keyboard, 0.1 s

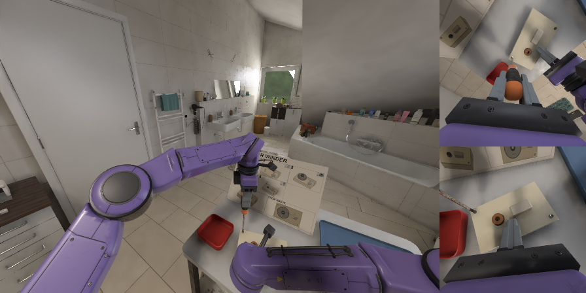R 141 534 328, 35 73 58, 85 0 -52, 0. L 93 381 422, 0 100 0, -1 0 -100, 29. Base. Camera 590, 0 38 93, 100 0 0

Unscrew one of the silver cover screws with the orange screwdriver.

L> e9 x29
